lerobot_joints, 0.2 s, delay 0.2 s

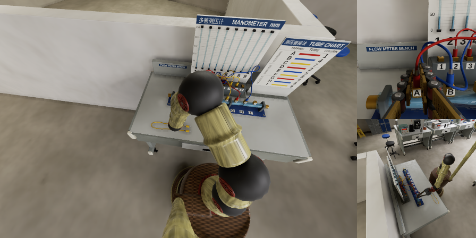R joints -37 17 35 114 -137 74 -10, 628 231 115, 99 -6 -10, -6 -100 2, 12. Torso joints 83. Base. Camera 38 199 758, 50 5 -87, 10 -100 0
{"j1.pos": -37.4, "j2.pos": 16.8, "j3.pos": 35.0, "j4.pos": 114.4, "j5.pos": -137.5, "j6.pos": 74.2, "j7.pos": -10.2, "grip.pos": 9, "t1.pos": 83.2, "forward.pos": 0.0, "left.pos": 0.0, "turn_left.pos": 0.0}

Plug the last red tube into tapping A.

{"j1.pos": -37.1, "j2.pos": 15.4, "j3.pos": 34.3, "j4.pos": 115.4, "j5.pos": -137.7, "j6.pos": 71.4, "j7.pos": -11.2, "grip.pos": 21, "t1.pos": 82.8, "forward.pos": 0.2, "left.pos": 0.0, "turn_left.pos": 0.0}
